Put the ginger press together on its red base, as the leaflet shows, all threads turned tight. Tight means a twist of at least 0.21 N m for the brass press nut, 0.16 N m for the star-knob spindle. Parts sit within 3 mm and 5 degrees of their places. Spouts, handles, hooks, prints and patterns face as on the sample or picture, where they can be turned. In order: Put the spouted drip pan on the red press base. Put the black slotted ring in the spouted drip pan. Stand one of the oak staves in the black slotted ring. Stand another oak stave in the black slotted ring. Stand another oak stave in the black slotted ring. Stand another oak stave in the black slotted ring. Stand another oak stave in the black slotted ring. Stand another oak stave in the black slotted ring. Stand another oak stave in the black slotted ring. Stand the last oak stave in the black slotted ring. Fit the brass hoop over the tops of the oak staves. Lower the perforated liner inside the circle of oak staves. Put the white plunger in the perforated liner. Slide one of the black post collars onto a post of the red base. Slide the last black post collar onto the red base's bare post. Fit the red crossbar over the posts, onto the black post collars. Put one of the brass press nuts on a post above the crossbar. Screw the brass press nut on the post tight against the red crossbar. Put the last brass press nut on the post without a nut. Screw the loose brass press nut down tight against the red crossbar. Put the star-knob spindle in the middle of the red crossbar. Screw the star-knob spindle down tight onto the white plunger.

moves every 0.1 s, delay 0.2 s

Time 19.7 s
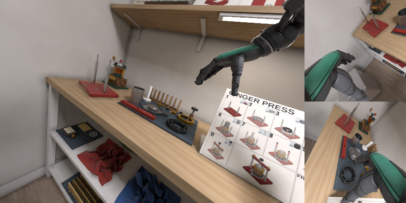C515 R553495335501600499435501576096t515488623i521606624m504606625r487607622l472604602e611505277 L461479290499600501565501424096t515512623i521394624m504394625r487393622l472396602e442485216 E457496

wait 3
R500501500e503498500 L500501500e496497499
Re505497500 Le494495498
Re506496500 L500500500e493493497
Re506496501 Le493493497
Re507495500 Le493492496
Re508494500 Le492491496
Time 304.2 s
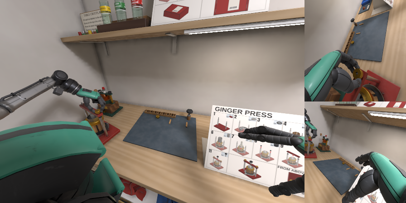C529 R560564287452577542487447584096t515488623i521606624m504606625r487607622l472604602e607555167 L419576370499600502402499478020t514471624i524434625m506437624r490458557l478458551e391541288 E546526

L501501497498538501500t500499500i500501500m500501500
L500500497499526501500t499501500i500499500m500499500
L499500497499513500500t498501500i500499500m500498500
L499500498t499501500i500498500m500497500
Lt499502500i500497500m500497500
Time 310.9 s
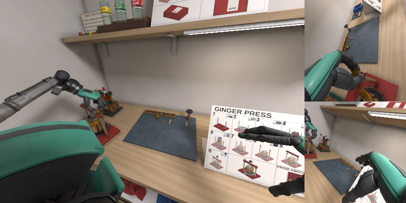C529 R560564287452577542487447584096t515488623i521606624m504606625r487607622l472604602e607555167 L419576369499600500403499475015t528465622i524437625m506433625r490457556l478459551e389542285 E546526

Lt491512502i500492500m500494500r500500503l500500503
Lt489513502i500491500m500496500r500503505l500501503
Lt490509501i501494500m500499500r500502506l501502505
L500500500500499500500t495503500i500498500r500501503l501501503
L500499499500490500500t498499500i500501500r500500502l500500503
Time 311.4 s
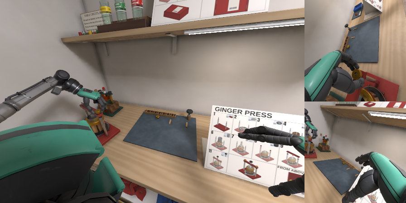C529 R560564287452577542487447584096t515488623i521606624m504606625r487607622l472604602e607555167 L419577370499600500403499474036t518478624i523428625m506427625r490459560l478459554e390542285 E546526

L500500499500479500500i500501500r500500502l500500502
L500500499500467500500r500501503
L500500499500457500500r500500502e495493465
L500499499500452500500r500500502l501500501
L501499500500453500500t500498500i500502500m500502500l501501502
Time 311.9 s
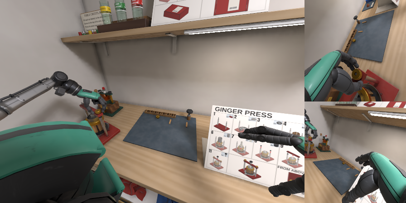C529 R560564287452577542487447584096t515488623i521606624m504606625r487607622l472604602e607555167 L419577369499600500419499442036t515479624i523428625m506428625r490460564l478460558e388540274 E546526

L501499500501460500500t500492500i500507500m500507500
L501499500501469499500t500488500i500511500m500512500r500500501
L501499500501482499500t500497500i500501500m500501500
L500500500t501491497i499503499m500503498r500500499l500499498
Lt503480492i499507497m500508495r500500497l500500497
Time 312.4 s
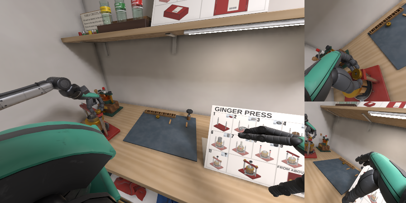C529 R560564287452577542487447584096t515488623i521606624m504606625r487607622l472604602e607555167 L419576369500600501475501403024t515472625i524434626m506434626r490460566l479461560e388528265 E546526

Lt504473489i498512496m499512494l501500497
Lt503475490m499511495r500500497l501500497
L500499500499501500500t503474491i498514496m499513496r500500497
L500499500499506500500i498515496l500500498
L500499501500512500500r500500497l500500498
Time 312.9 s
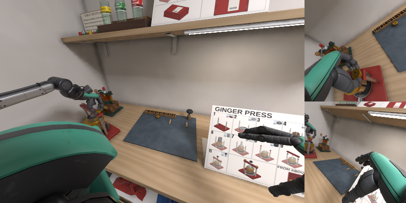C529 R560564287452577542487447584096t515488623i521606624m504606625r487607622l472604602e607555167 L419577369500600501478501403021t515470623i523433625m505434624r490460563l479461556e388528265 E546526

L500500500500519500500t503474490m501511496l500500498
L500500500500525500500
L501500500500524500500t500474490i498514495r500499498l500499498
L502500500500519500500t497474490r500499498
L502499499500512500500
